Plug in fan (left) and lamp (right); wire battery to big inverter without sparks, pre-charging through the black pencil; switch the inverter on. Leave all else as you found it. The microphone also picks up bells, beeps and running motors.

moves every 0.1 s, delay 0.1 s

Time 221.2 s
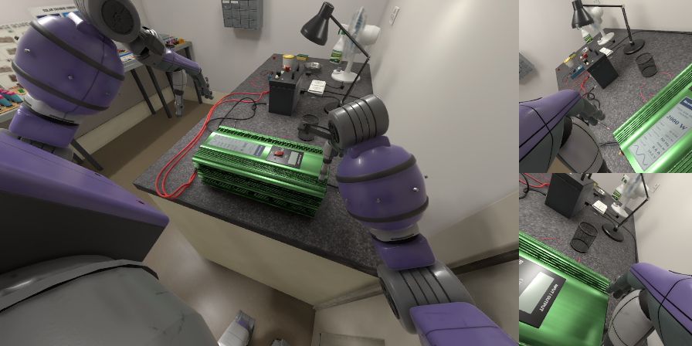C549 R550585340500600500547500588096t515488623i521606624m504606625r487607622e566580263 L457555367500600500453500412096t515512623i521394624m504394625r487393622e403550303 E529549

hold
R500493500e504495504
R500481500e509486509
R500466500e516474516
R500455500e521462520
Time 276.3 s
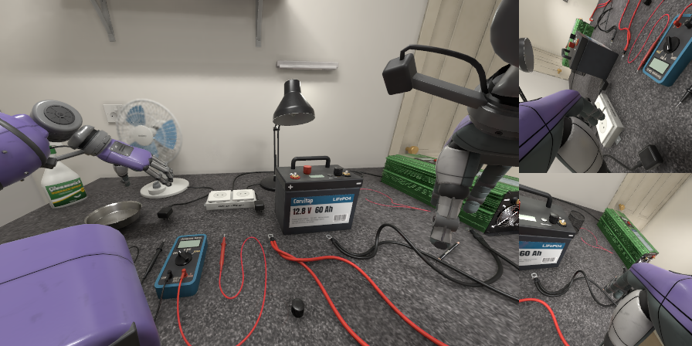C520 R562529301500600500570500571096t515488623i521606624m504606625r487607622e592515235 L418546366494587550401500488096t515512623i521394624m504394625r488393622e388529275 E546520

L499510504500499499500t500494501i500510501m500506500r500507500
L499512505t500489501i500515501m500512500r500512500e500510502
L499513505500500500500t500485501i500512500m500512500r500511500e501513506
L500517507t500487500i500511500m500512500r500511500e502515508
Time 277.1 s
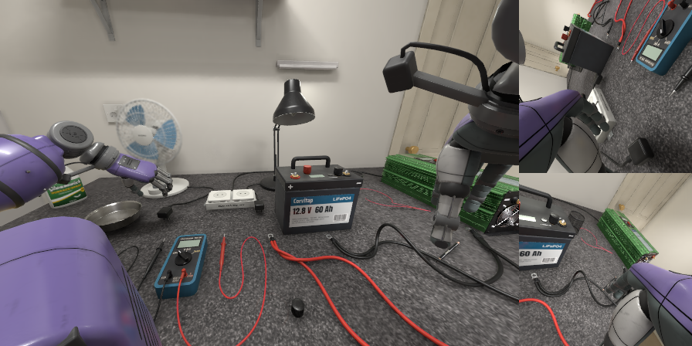C520 R562528301500600500570500571096t515488623i521606624m504606625r487607622e592515235 L418558371494587550401500488057t515490624i521418626m504416626r488415622e389538279 E546520

L500512505t500499500i500502500m500501500r500503500
L499510504t500490499i500506499m500504499
L499509504t500499500i500501500m500501500
L500506502t500489498i500507499m500505499
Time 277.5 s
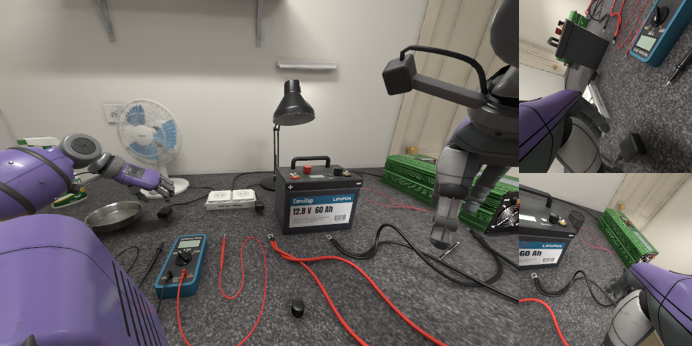C520 R562529301500600500570500571096t515488623i521606624m504606625r487607622e592515235 L417564373494587550401500488048t515484624i521422625m504420625r488420622e389541280 E546520

L500502500t500503500i500498500m500501500
hold
Lm500498501
L500501501t500501500i500500501m500500501r500502500
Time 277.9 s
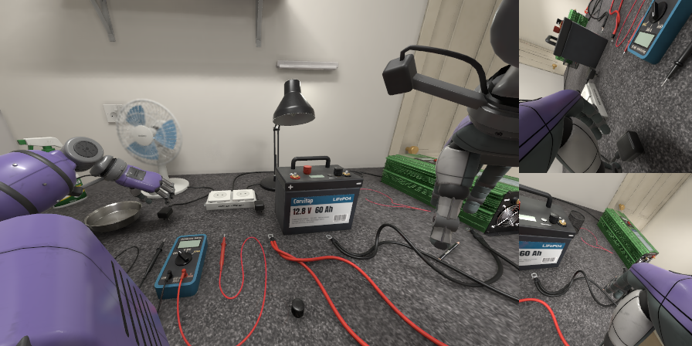C520 R562529301500600500570500571096t515488623i521606624m504606625r487607622e592515235 L417565374494587550401500488044t515482624i521423625m504423625r488421622e390542280 E546520

L502505502500503501500i500501500m500501500
L505510502499506503500
L506518503499508505500t500500501
L506523503499508505500t500498501i500502500m500503500r500503500
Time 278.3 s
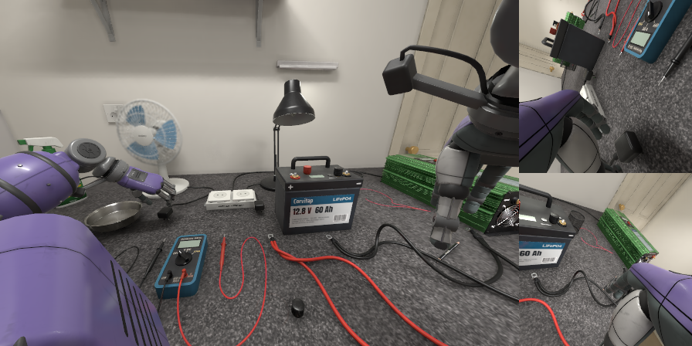C520 R562529301500600500570500571096t515488623i521606624m504606625r487607622e592515235 L418567374494587550400498492045t515483624i521423625m504423625r488422622e390542281 E546520

L503521502500505503500t500497500m500501500
L501515501t500487498i500507499m500504499
L500508500t500497500i500501500m500501500
Lt500502500
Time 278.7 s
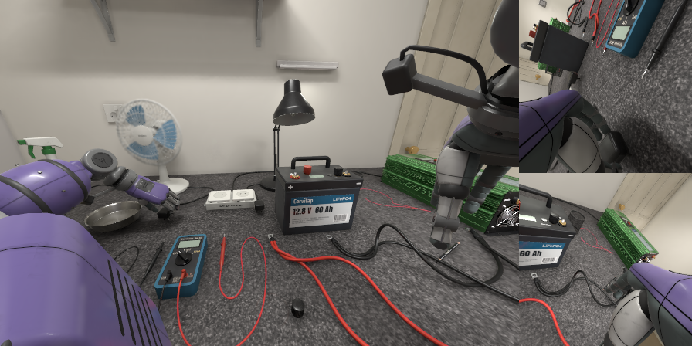C520 R562529301500600500570500571096t515488623i521606624m504606625r487607622e592515235 L420576375494587550400493500038t515479624i521426625m504425625r488425622e391543283 E546520

Lt500505501
Lt500499500i500502500m500502500r500503500
Lt500496500i500504500m500505500r500506500
Lt500495500i500504500
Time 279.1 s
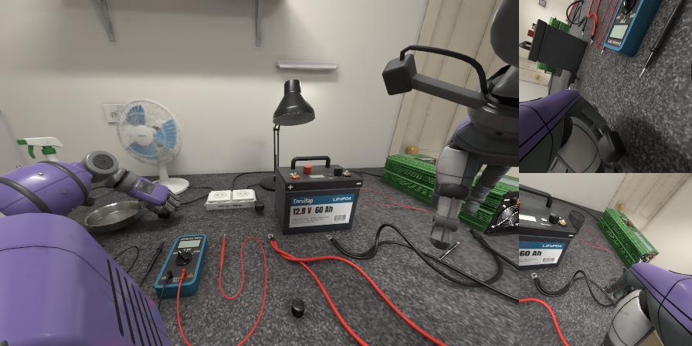C520 R562529301500600500570500571096t515488623i521606624m504606625r487607622e592515235 L420576375494587550400493500039t515480624i521426625m504426625r488426622e391543283 E546520

Lt500496500i500504500m500505500r500506500
Lt500495499i500502500m500501500r500503500
Lt501484496i500507498m500504498
Lt502474492i500513497m500507497
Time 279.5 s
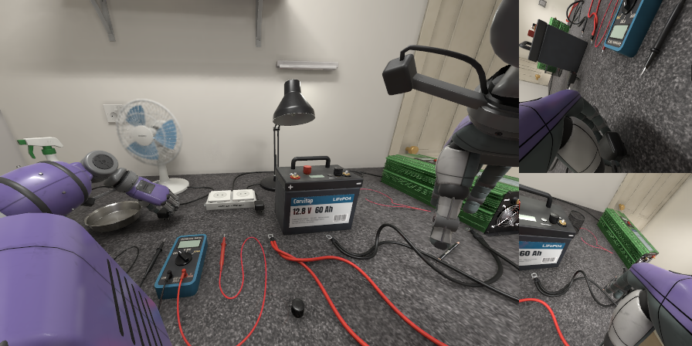C520 R562529301500600500570500571096t515488623i521606624m504606625r487607622e592515235 L420576375494587550400493499033t515478625i521429625m504430626r488433622e391543283 E546520

Lt502473491i500515496m500509497
Lt502473491i499516496m500510497r500502500
hold
hold
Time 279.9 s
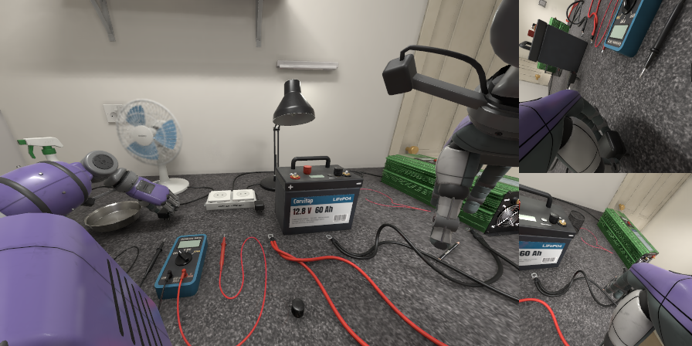C520 R562529301500600500570500571096t515488623i521606624m504606625r487607622e592515235 L420576375494587550400493499030t516474624i521429625m504429625r488433622e391543283 E546520

Li500517496
hold
hold
L500488500
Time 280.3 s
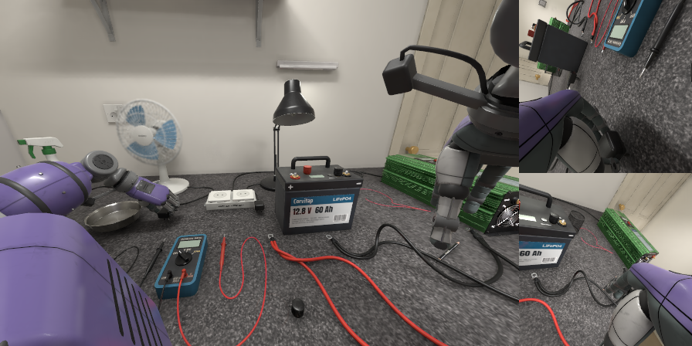C520 R562529301500600500570500571096t515488623i521606624m504606625r487607622e592515235 L420576375494587550400493499030t516474624i521429625m504429625r488434622e391543283 E546520

Re500500500 L501474500e501491505
L506461503e503488511
L512456508500499500500e507493519
L525470517500497500500e512496527
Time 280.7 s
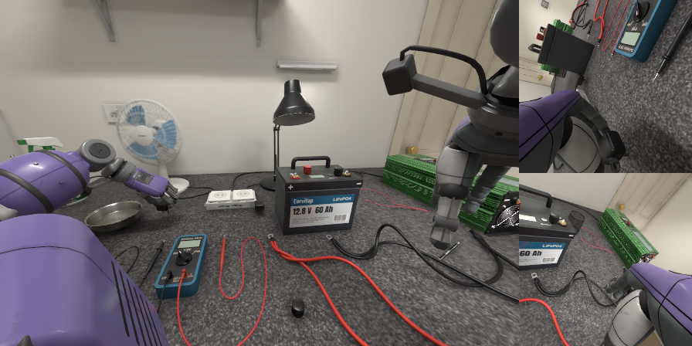C520 R562529301500600500570500571096t515488623i521606624m504606625r487607622e592515236 L421567376494587550400493500030t515474624i521429625m504429625r488434622e391541285 E546520

L538488526500496501500
L546498531500496500500
L547502532500495500500
L545503531501495500500
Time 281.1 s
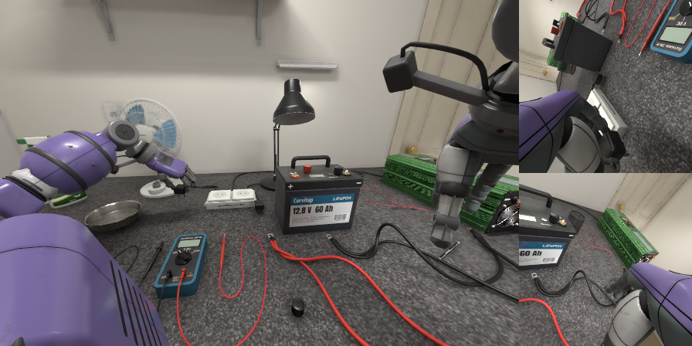C520 R562528301500600500570500571096t515488623i521606624m504606625r487607622e592514235 L437559387491587548400493494030t515474624i521429625m504429625r488435622e400537301 E546520

L545502531501496500500
L543503529501496500500
L537505525501496500500
L526509518
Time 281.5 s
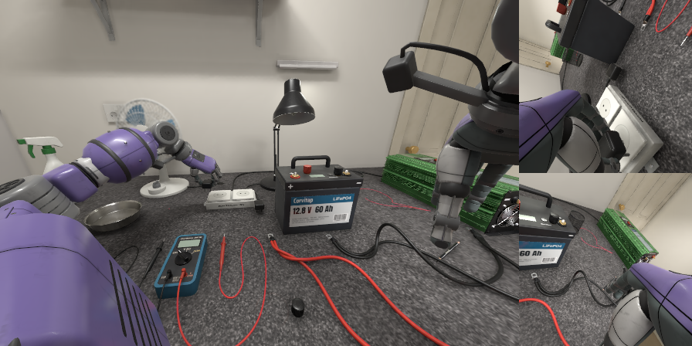C520 R562528301500600500570500571096t515488623i521606624m504606625r487607622e592515235 L453560399488587548401493488030t515474624i521429625m504429625r488435622e408535311 E546520

L515512510500499500500
L506509504
hold
L499500500501500499500
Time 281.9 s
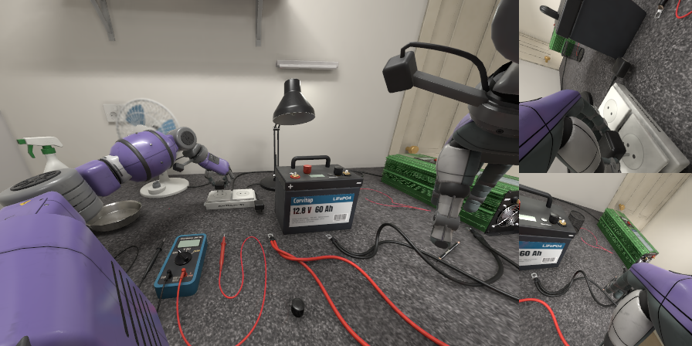C520 R562528301500600500570500571096t515488623i521606624m504606625r487607622e592515235 L461564404486587547401493486030t515474624i521429625m504429625r488435622e413534316 E546520

hold
hold
hold
L500502501
